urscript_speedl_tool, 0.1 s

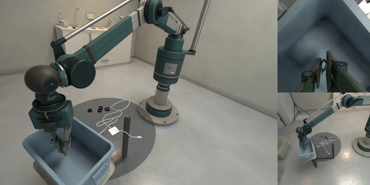R -261 486 335, -1 100 0, 97 1 23, 10. Camera 582, 5 51 86, 99 -10 0

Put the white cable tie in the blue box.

speedl(in_tool([-0.001, 0.000, 0.107, 0.00, 0.00, 0.00]), a=5)
rq_move(255)
